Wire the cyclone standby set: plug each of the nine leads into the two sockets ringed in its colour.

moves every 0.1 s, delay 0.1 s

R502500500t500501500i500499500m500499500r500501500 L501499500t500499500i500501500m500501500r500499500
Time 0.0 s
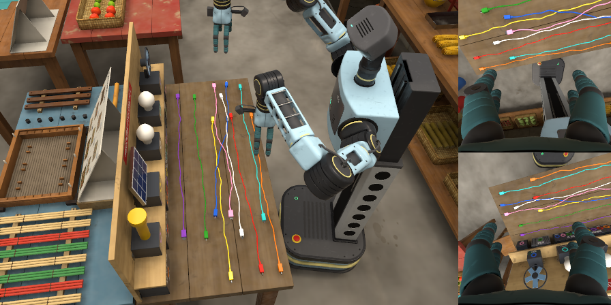C552 R496702545500600500488500401112t519434631i519566631m481566631r481434631e568670559 L528724443500600500512500599112t519566631i519434631m481434631r481566631e561683375

R502499500t500512500i500488500m500488500r500512500 Lt500488500i500512500m500512500r500488500
R502497500 L501497500
Rt500511500i500489500m500489500r500511500 Lt500489500i500511500m500511500r500489500
Rt500510499i500490499m500490499r500510499 Lt500489500i500511500m500511500r500489500
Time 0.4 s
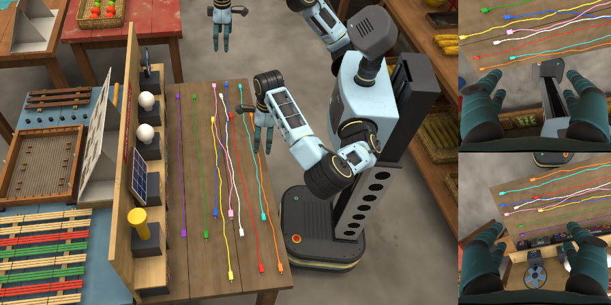C552 R496702545500600500488500401095t519445631i519556632m481556632r481444632e568670559 L528723443500600500512500599096t519555631i519444631m481444631r481556631e561683375

R501499501t500511500i500490500m500490500r500510500 Lt500489500i500511500m500511500r500489500
R501499501t500511500i500489500m500489500r500511500 Lt500489500i500511500m500511500r500489500
Rt500512500i500489500m500489500r500511500 Lt500489500i500511500m500511500r500489500
Rt500512500i500489500m500489500r500511500 Lt500489500i500511500m500511500r500489500
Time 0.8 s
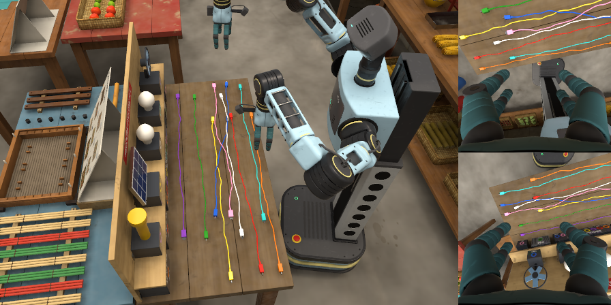C552 R496702545500600500488500401072t519457631i519545631m481545631r481455631e568670559 L528723443500600500512500599072t519543631i519455631m481455631r481545631e561683375

Rt500512500i500489500m500489500r500511500 Lt500489500i500511500m500511500r500489500
Rt500512500i500489500m500489500r500511500 L502499501t500488500i500511500m500511500r500489500
R503499500t500512500i500488500m500488500r500512500 L503499501t500488500i500512500m500512500r500488500
Rt500505500i500488500m500488500r500512500 Lt500489500i500512500m500512500r500488500
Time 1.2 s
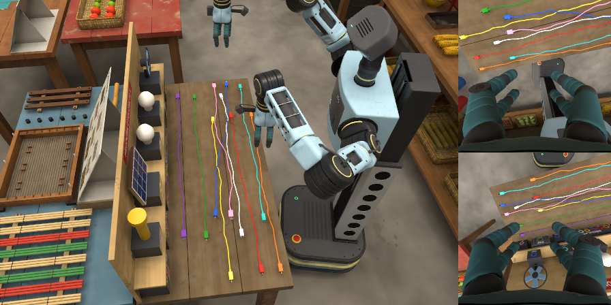C552 R496702545500600500488500401045t519472631i519533632m481533632r481467632e568670559 L528723443500600500512500599046t519529632i519467632m481467632r481533632e561683375

Rt500506500i500493500m500493500r500507500 L502499500t500494500i500507500m500507500r500493500
Ri500494500m500494500r500506500 Lt500497499i500506499m500506499r500494499
Rt500506499i500492498m500492498r500508498 Lt500495498i500507498m500507498r500493498
Rt500515494i500477491m500477491r500523491 Lt500490496i500515495m500515495r500485495
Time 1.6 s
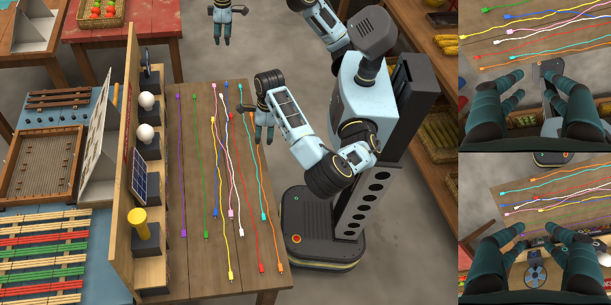C552 R496701545500600500488500401029t519479631i519523632m481523632r481477632e568670559 L528723443500600500512500599028t519521631i519477631m481477631r481524631e561683375

Rt500500499i500498500m500498500r500502500 Lt500496499i500506498m500506498r500494498
Rt500496501 L502501503501500500500t500503501i500498501m500498501r500502501
Rt500492503 L504503508504501499500
L507506516508502497500e500500500
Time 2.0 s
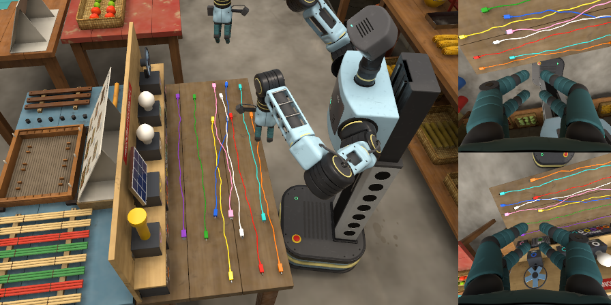C552 R496701545500600500488500401020t519481630i519517630m481517630r481483630e568670559 L528723443500600501512499599018t519517630i519483630m481483630r481517630e561683375

L511509525513502495500t500502501e501499500
L514510534518502493500e501499500
Ri500501500m500501500r500499500 L518511543524501491500e501500499
L520508551529500490500e501501498
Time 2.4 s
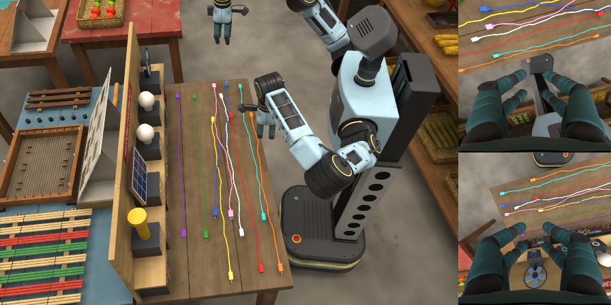C552 R496701545500600500488500401024t519479631i519520631m481520631r481480631e568670559 L532726452507599516514483598025t519521631i519480631m481480631r481520631e561683375

L521504556533496488500e502502497
L520499560537492487500e502503497
L514492561539486485500e503503496
L505486558541480484500e503503496
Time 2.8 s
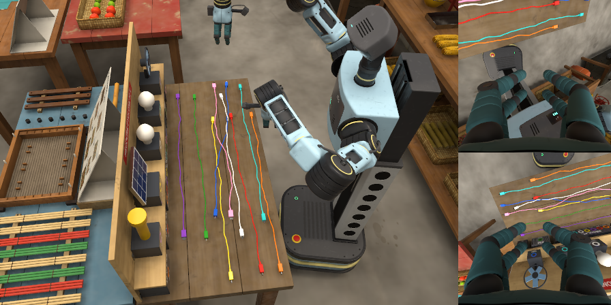C552 R496701545500600500488500401025t519479631i519521631m481521631r481479631e568670559 L539727472519584551504447585025t519521631i519479631m481479631r481521631e562683375

L492482552540473484500e503503495
L476482541538465484500e503504494
L459486526535457484500e504504494
L444495508529448483500e504504494
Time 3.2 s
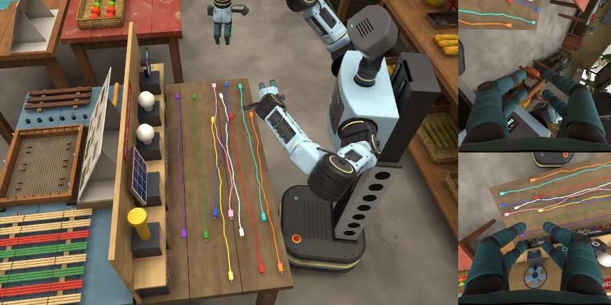C552 R496701545500600500488500401025t519479631i519521631m481521631r481479631e568670559 L536721491509549587469419549025t519521631i519479631m481479631r481521631e563683374

R502500500 L430505487524439477500e503505494
L418512465524430463500e501507495
L412519445530421444500e497511496
L417526430540417430500e494514497
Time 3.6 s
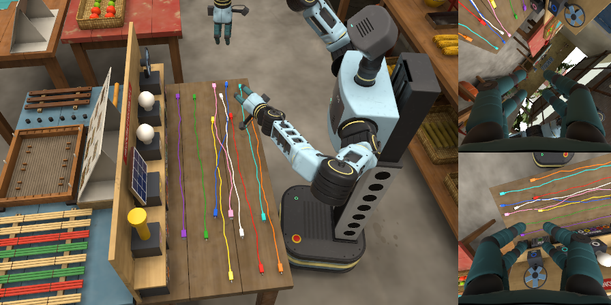C552 R497701545500600500488500401025t519479631i519521631m481521631r481479631e568669559 L510722486456528586429431487025t519521631i519479631m481479631r481521631e564685372

L435535423547416425500
L459546421549416428500
L485554426545418432500
L510556434538421437500
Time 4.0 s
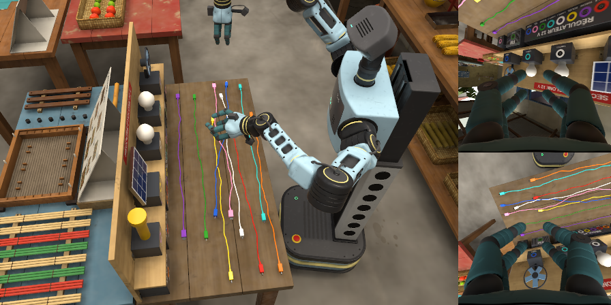C552 R496701545500600500488500401025t519479631i519521631m481521631r481479631e568670559 L487734460424551542463520409025t519521631i519479631m481479631r481521631e562690370

L529552444531426442500e493512500
L543545455523432447500e494511500
L550535466516440453500e494511500
L552525475510448458500e495509500
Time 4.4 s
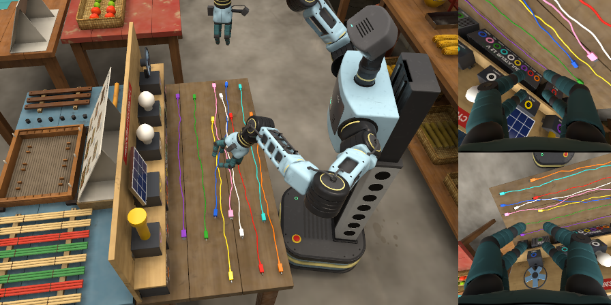C552 R496701545500600500488500401025t519479631i519521631m481521631r481479631e568669559 L496753441452587510562542434025t519521631i519479631m481479631r481521631e561694369

L549515482505457464500e495508501
L543508488502466469500
L535503492501474476500
L525501496500482483500
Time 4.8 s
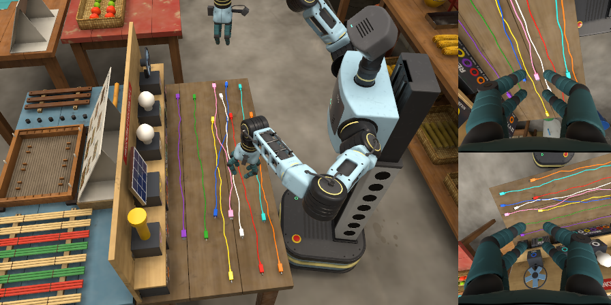C552 R496701545500600500488500401025t519479631i519521631m481521631r481479631e568670559 L513758434489599501596511476025t519521631i519479631m481479631r481521631e560697369

L515500498500490490500
hold
L503499500
hold
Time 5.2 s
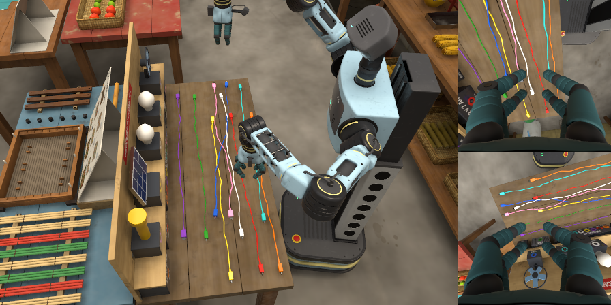C552 R496701545500600500488500401025t519479631i519521631m481521631r481479631e568670559 L518759433500600500599500488025t519521631i519479631m481479631r481521631e560698369

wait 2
R501501499499500500500
R500507496496500499500
R499515489491500498500
R498524482485500496500
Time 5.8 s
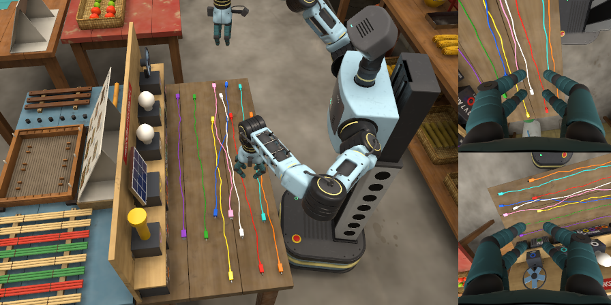C552 R496703544501600498488498401025t519479631i519521631m481521631r481479631e568670559 L518759433500600500599500488025t519521631i519479631m481479631r481521631e560698369

R498531474478501494500
R499535466472502492500
R501536460466505490500e487534526
R503533456460508487500e487542530
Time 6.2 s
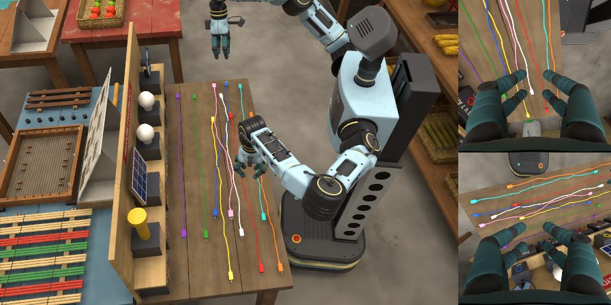C552 R495713534507596472486473405025t519479631i519521631m481521631r481479631e565675563 L518759433500600500599500488025t519521631i519479631m481479631r481521631e560698369

R505526456455512484500e490549535
R505515459451515480500e495555535
R504500463446518478500e499558536
R500479463438518478500
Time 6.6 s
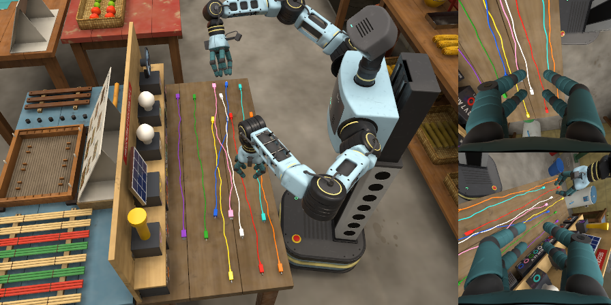C552 R496721517516567427465435433025t519479631i519521631m481521631r481479631e562690574 L518759433500600500599500488025t519521631i519479631m481479631r481521631e560698369

R493456464432518481500
R485439469430519485500
R475433482432523485500e502551509
R465440500437527480500e504546506
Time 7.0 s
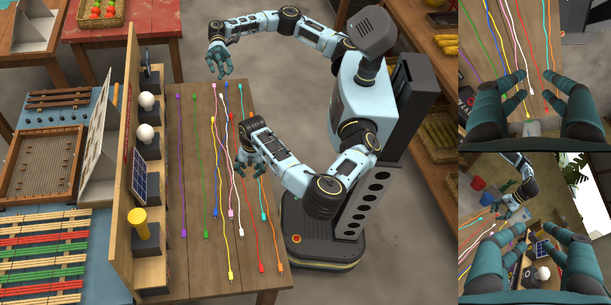C552 R493705504504494400442418503025t519479631i519521631m481521631r481479631e563709584 L518759433500600500599500488025t519521631i519479631m481479631r481521631e560698369

R456457518443530472500e507545505
R451483530452529462500
R452511534460525453500
R460538530469518447500e518548504
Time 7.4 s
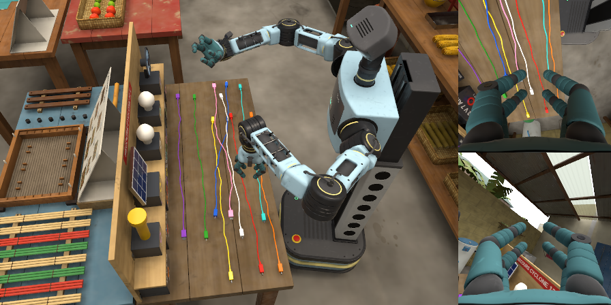C552 R477690511461442428434462566025t519479631i519521631m481521631r481479631e565724586 L518759433501600500599500488025t519521631i519479631m481479631r481521631e560698369

R474563522481510443500e524545506
R490580521499505447500e531538511
R503588531521504457500e538528518
R514588550541503469500e540514523
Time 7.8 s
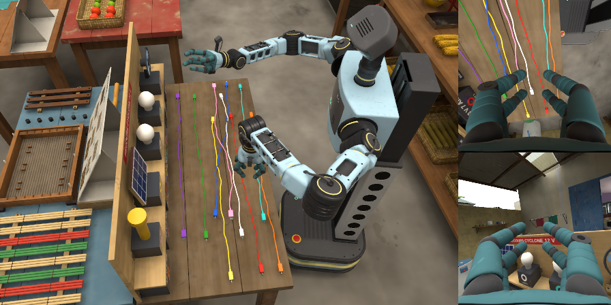C552 R467712520422468446439517577025t519479631i519521631m481521631r481479631e573739588 L518759433501600500599500488025t519521631i519479631m481479631r481521631e560697369

R523584567554500476500e541502525
R533579578558496479500e540493525
R544571583558492478500e538488522
R554562584555489477500e535486519
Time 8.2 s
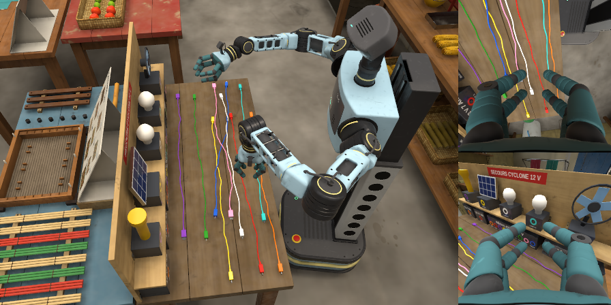C552 R475742542421526445440487579025t519479631i519521631m481521631r481479631e588742596 L518759433500600500599500488025t519521631i519479631m481479631r481521631e560698369

R562551583551486476500e531484516
R568539580546484474500e528482514
R571527575540483473500e524479512
R572516568535483473500e520481509
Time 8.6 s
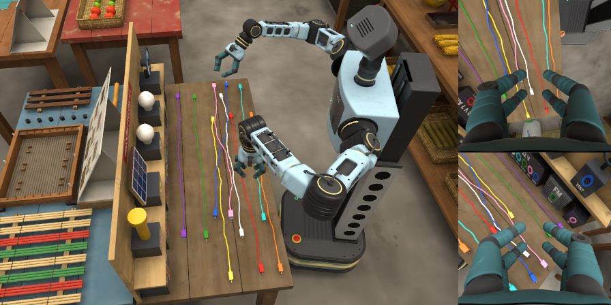C552 R497760570444574463422467553025t519479631i519521631m481521631r481479631e601736603 L518759433501600500599500488025t519521631i519479631m481479631r481521631e560698369

R569507560530484474500e517482507
R565499552526485475500e514484505
R559493544522487476500e510485504
R552490537518489479500e508487503
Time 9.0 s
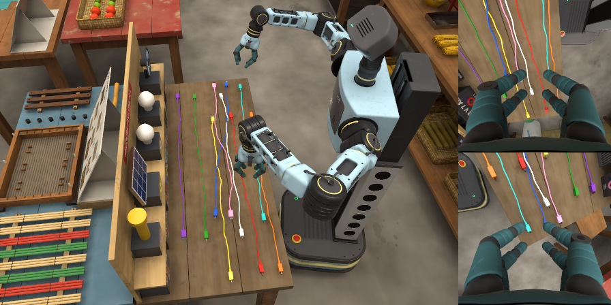C552 R521763590474595484406479527025t519479631i519521631m481521631r481479631e609729606 L518759433501600500599500488025t519521631i519479631m481479631r481521631e560698369

R543489529514491482500e506490502
R534489522510493485500e504494501
R525491515507495489500e500498500
R516494510504497493500
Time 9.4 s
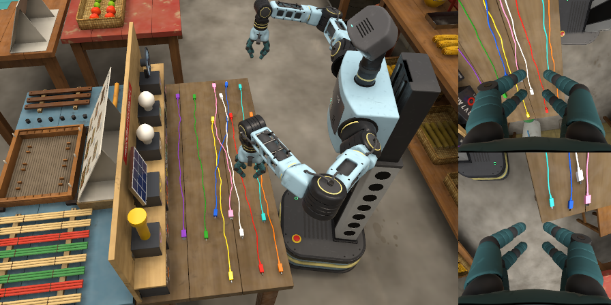C552 R536760599496600497401496514025t519479631i519521631m481521631r481479631e612724607 L518758433500600500599500488025t519521631i519479631m481479631r481521631e560698369

hold
hold
hold
hold
hold
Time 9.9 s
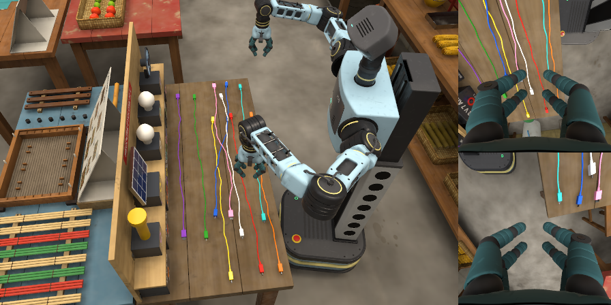C552 R538759601500600499401500512025t519479631i519521631m481521631r481479631e612723607 L518759433500600500599500488025t519521631i519479631m481479631r481521631e560698369

hold
R501499499
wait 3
B503500502
B512502508
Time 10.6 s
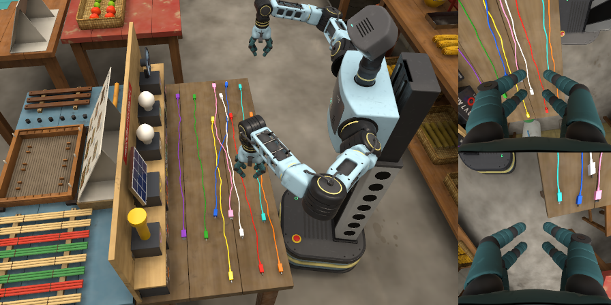C552 R538759601500600500401500512025t519479631i519521631m481521631r481479631e612723607 L518759433500600500599500488025t519521631i519479631m481479631r481521631e560698369

B525504516
B537506524
B547508530
B553509534
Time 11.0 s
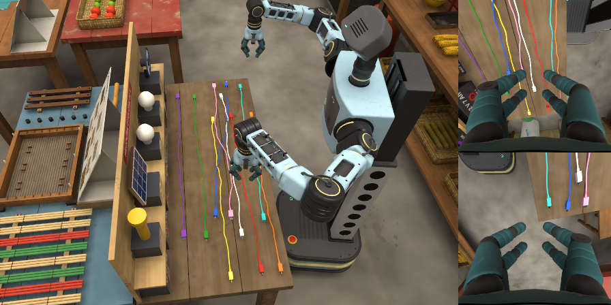C552 R526758598500600499400500508025t519479631i519521631m481521631r481479631e598724606 L512758429500600500600500492025t519521631i519479631m481479631r481521631e555698366

B555510536
B554509536
B550509533
B543507528
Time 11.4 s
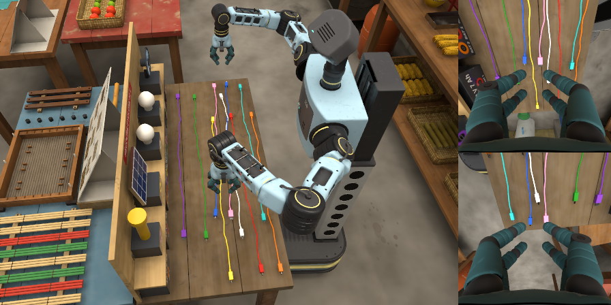C552 R490759585501600499400501498025t519479631i519521631m481521631r481479631e563724601 L494759416501600500600499502025t519521631i519479631m481479631r481521631e544698358

B532506521
B521503514
hold
R505499501
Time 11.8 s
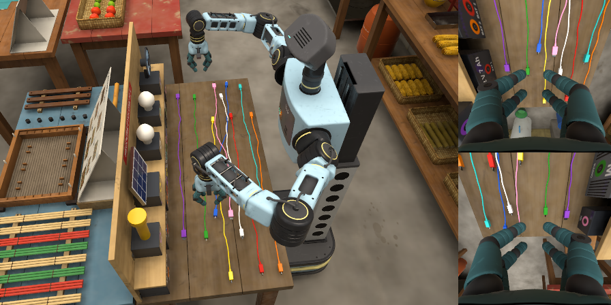C552 R469759575501600500400501491025t519479631i519521631m481521631r481479631e541723596 L484759407501600500600499508025t519521631i519479631m481479631r481521631e538698352

hold
hold
hold
hold
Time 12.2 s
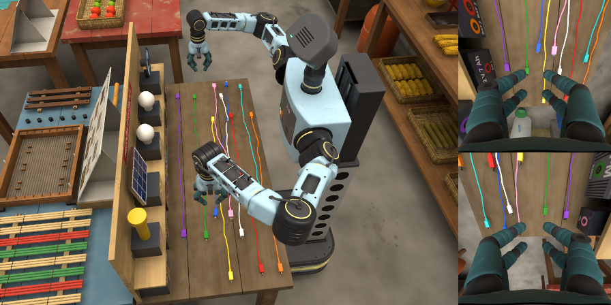C552 R470758576500600500400500491025t519479631i519521631m481521631r481479631e540723596 L485758407500600500600500508025t519521631i519479631m481479631r481521631e538698352

hold
hold
hold
hold
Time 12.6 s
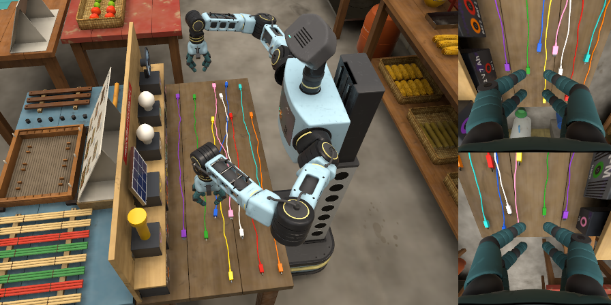C552 R469759575500600500400500491025t519479631i519521631m481521631r481479631e540723596 L484759407500600500600500508025t519521631i519479631m481479631r481521631e538698352

hold
R496504500500492500500 L497505497500508500500
R492508500500484500500e491511496 L493509495500516500500
R488512500500477500500e489512495 L490513493500522500500
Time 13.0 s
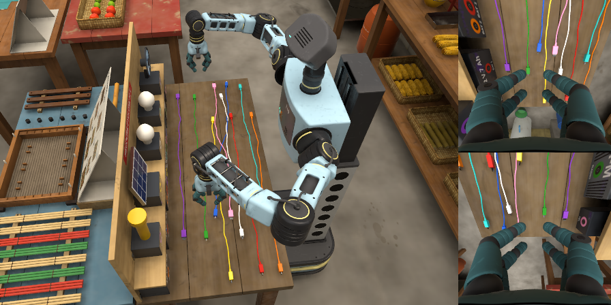C552 R469759575500600500401500489025t519479631i519521631m481521631r481479631e540724596 L484759407500600500600500507025t519521631i519479631m481479631r481521631e538698352

R487513500500476501500 L489513493500523500500
R487514500500475501500 L489513493500524501500
R487513500500476501500 L490513493500524501500
R487513500501476500500 L490514492500524501500
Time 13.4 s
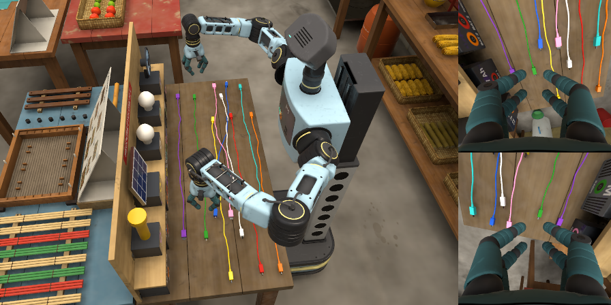C552 R464763576500600499407500463025t519479631i519521631m481521631r481479631e536728594 L480763404501600500598499480025t519521631i519479631m481479631r481521631e536699353

R487513500501476500500 L489514492500524500500
R487514500501475500500 L489514493500524500500
R488514500500475501500 L489514493500524500500
R488514500500476501500 L491515493500523501500e494503503
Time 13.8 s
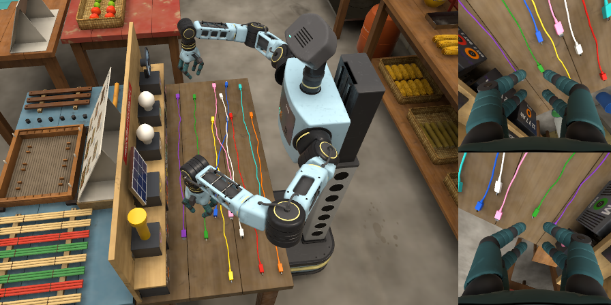C552 R459768576501600500422501438025t519479631i519521631m481521631r481479631e532732591 L476768402501600500588500453025t519521631i519479631m481479631r481521631e534702353

R489514501500476501500 L491515493500523501500
R489514501500476501500 L492515494500523501500
R489514500500476501500 L492515494500524500500
R489515500501476500500 L492515494500524500500
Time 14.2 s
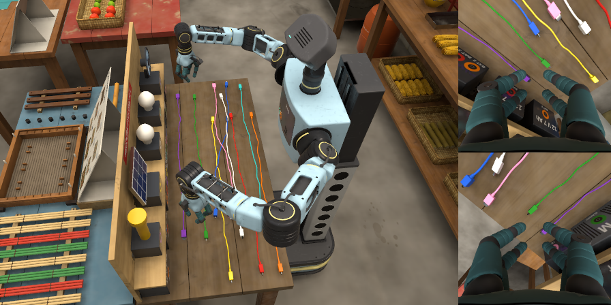C552 R455773576500600500443500418025t519479631i519521631m481521631r481479631e529735589 L472774400500600500572500430025t519521631i519479631m481479631r481521631e532703354

R490516500501476500500 L492516494500524500500
R491516500501475501500 L492516494500524501500
R492516500500475501500 L493517495500523501500
R493517500500476501500 L494517496500523501500e494504503
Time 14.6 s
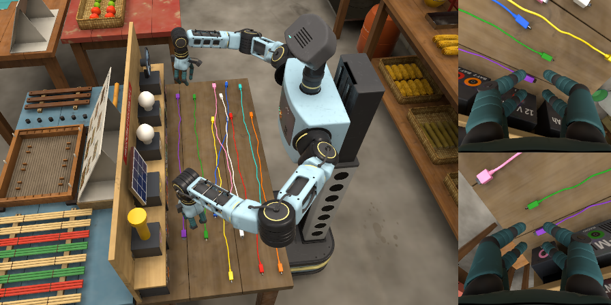C552 R451779577501600500469500405025t519479631i519521631m481521631r481479631e526737587 L469779398501600500549500413025t519521631i519479631m481479631r481521631e530706355

R494517500500476500500 L496518497500523500500e493503504
R496518500500476500500 L496518497500524500500
R497517500500477500500 L498517498500523500500
R499512500500484501500 L499512499500516501500
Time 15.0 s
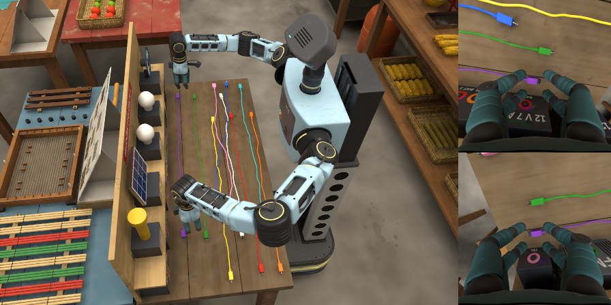C552 R449785577500600500498500400025t519479631i519521631m481521631r481479631e524739586 L467785397500600500523500403025t519521631i519479631m481479631r481521631e528707356

hold
hold
L501499499500500500500
hold
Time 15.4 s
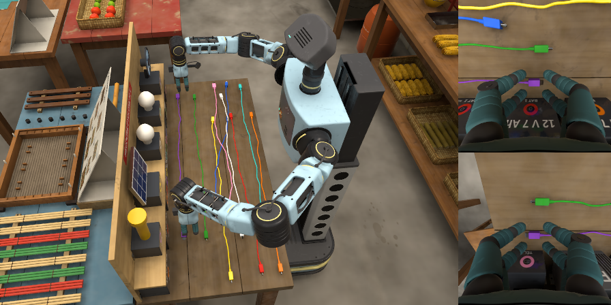C552 R448789577500600500512500401025t519479631i519521631m481521631r481479631e524739585 L466789397500600500509500400025t519521631i519479631m481479631r481521631e527708357

hold
R494503493501500500500 L493503505500499500500
R488507487 L485508511
R483513482 L480514514500498500500
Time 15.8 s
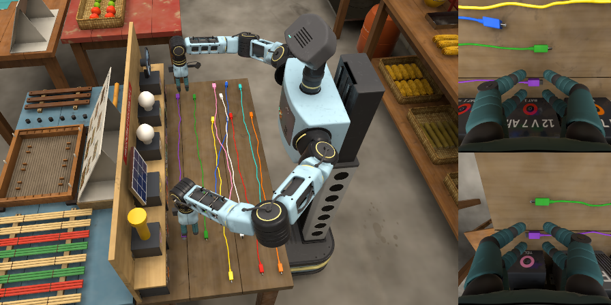C552 R448789576500600500512500401025t519479631i519521631m481521631r481479631e524740585 L466789397500600500509500400025t519521631i519479631m481479631r481521631e526708357

R484518484 L480518513
R488522488 L486522509
R494524492 L492525506500499501500
R498523496 L497524503
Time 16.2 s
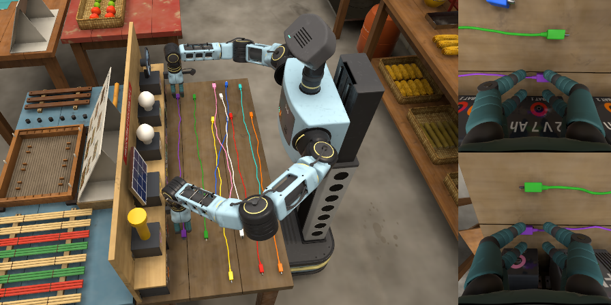C552 R442795571500600500512500401025t519479631i519521631m481521631r481479631e518743580 L459794401501600500511500401025t519521631i519479631m481479631r481521631e519711363

R501520498500500500500 L500520501
R503512500 L503512500
R506505500 L506506500e499500501
R509500500 L509501500
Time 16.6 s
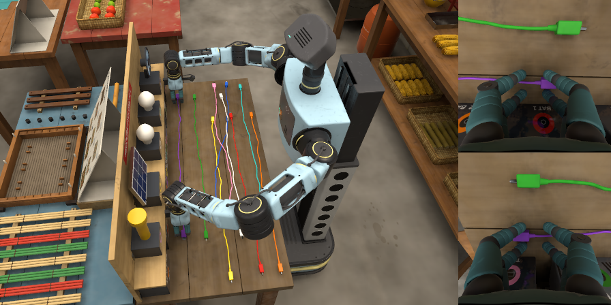C552 R441802570501600500512500401025t519479631i519521631m481521631r481479631e517746578 L458802402500600500512500401025t519521631i519479631m481479631r481521631e517715365

R511499501 L512500501
R511499501 L512500501
R509497500 L509498500
R506490500 L506490500
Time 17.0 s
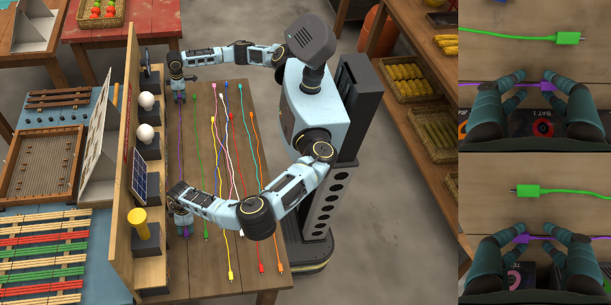C552 R444802571500600500512500401025t519479631i519521631m481521631r481479631e520745580 L461802403500600500512500401025t519520631i519479631m481479631r481521631e518714363

R503479500 L503479500
R501466500 L502466500
R501459500500504500500 L501459500500497500500
R501467500500522500500 L501468500500478500500e503486499
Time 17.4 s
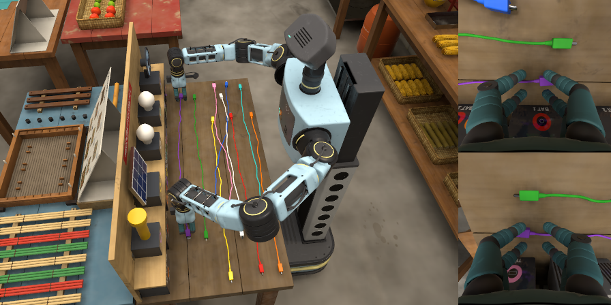C552 R445797571500600501512500401025t519479631i519521631m481521631r481479631e521744582 L462797403500600500512500401025t519521631i519479631m481479631r481521631e520711362

R501482499500543500500 L501482499500457500500e500491501
R501494499500559500500 L501495499500441500500e499494502
R501499499500565500500 L500499500500436500500e498498502
R501500500500566500500 L500500500500434500500
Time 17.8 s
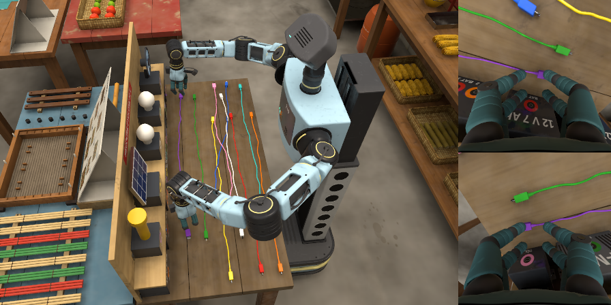C552 R445788571500600501473501404025t519479631i519521631m481521631r481479631e521742582 L462788403500600500549500413025t519521631i519479631m481479631r481521631e522708361

R501500500500566500500 L501500500500434500500e498498502
R501500500500566501500 L502500499500434500500
R501499500500562501500 L501499499500438500500
R502499500500544500500 L501499500500456500500e498499502
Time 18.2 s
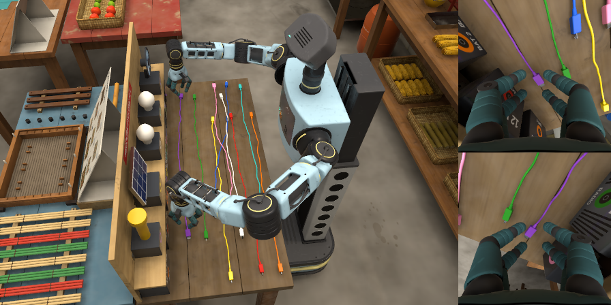C552 R445788571500600500413500451025t519479631i519521631m481521631r481479631e520745580 L462788403500600500596500472025t519521631i519479631m481479631r481521631e521707361

R501499499500523500500 L501500500500476500500
hold
hold
hold
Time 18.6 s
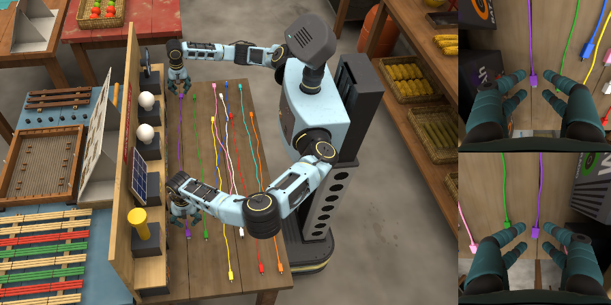C552 R445788571500600500401500488025t519479631i519521631m481521631r481479631e520747579 L462789403500600500599500512025t519521631i519479631m481479631r481521631e521707362

R500513499500508500500 L499513500501495501500
R499526499500514500500 L498525500501491501500
R498534498500514500500 L498533500500491501500
R499531499t500505500i500495500m500495500r500505500 L498530500t500495500i500505500m500505500r500495500e490510508
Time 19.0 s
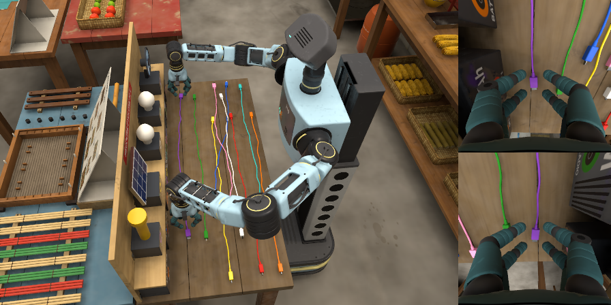C552 R445792570500600500400500495025t519479631i519521631m481521631r481479631e520748578 L462792403500600500599500516025t519521631i519479631m481479631r481521631e520708362

R500523499 L500523500
R501516500500500501500t500505500i500495500m500495500r500505500 L501516500t500495500
Rt500505500i500495500m500495500r500505500 Lt500495500i500505500m500505500r500495500
Rt500505500i500495500m500495500r500505500 L502504499t500495500i500505500m500505500r500495500
